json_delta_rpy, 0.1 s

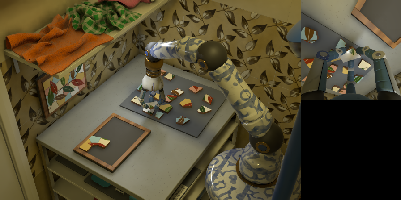R 556 -64 72, 0 9 -100, 100 6 1, 32, tips 0 -22 147, 20 12 146, -22 13 146. Base. Camera -162 1028 1206, 42 -63 -65, -84 -55 -1

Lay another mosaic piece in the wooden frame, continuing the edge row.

{"arm": {"position": {"x": 11.8, "y": 23.1, "z": 0.2}, "rotation": {"roll": 0.8, "pitch": -0.1, "yaw": 3.5}, "grip": 0.12}}
